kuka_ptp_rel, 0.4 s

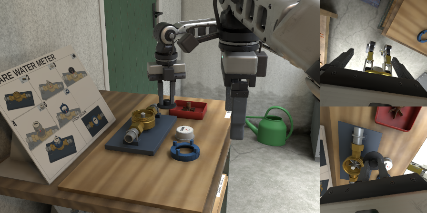R joints 110 59 -109 90 -79 89 -77, 471 -347 117, -1 1 -100, -96 -27 0, 23. L joints 131 42 -94 116 128 -98 76, 313 136 272, 0 0 -100, 0 -100 0, 110. Torso joints 323. Base. Camera 377 730 526, 10 -92 -37, -99 -10 -1

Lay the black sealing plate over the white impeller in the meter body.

R: PTP_REL {A1 -3.92, A2 -12.88, A3 2.01, A4 -16.13, A5 1.84, A6 -0.21, A7 -3.23}
R: GRIP(0.0)
L: PTP_REL {A1 0.05, A2 -0.07, A3 0.03, A4 0.02, A5 0.05, A6 0.00, A7 0.09}
